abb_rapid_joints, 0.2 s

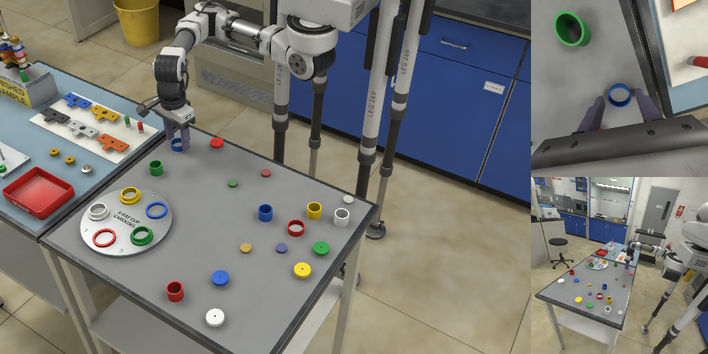R joints 101 88 -81 127 -87 98 -143, 543 -233 25, 1 0 -100, -18 -98 0, 54. Torso joints 523. Base. Camera 1393 579 972, -62 -39 -69, -53 85 0
MoveAbsJ [100.7,88.3,-81.5,127.2,-86.5,97.6,-142.9], vmax, fine, tool0;
g_MoveTo 53.8;
Set_torso [522.6];
Set_base [0.0,0.0,0.0];

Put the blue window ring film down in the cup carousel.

MoveAbsJ [100.7,88.0,-82.0,127.1,-86.9,97.3,-143.0], vmax, fine, tool0;
g_MoveTo 35.8;
Set_base [0.0,0.2,0.0];
